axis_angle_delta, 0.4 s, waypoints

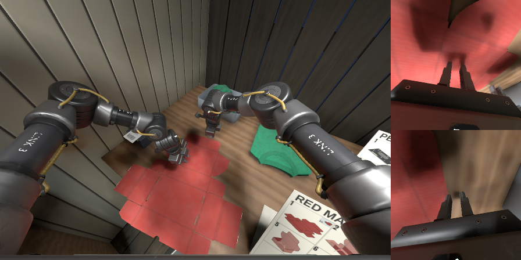R 673 -91 33, 23 -5 -97, 93 -29 23, 20. L 520 50 20, 17 -30 -94, 94 -23 25, 20. Base. Head 0 48. Camera 127 0 663, 68 0 -74, 0 -100 0

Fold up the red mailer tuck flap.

right position: 0.3 0.2 -1.7; rotation: -0.80 -0.59 -0.08 2.1
left position: 0.1 0.1 -0.6; rotation: 0.82 -0.47 -0.32 0.2; gripper: 2.0
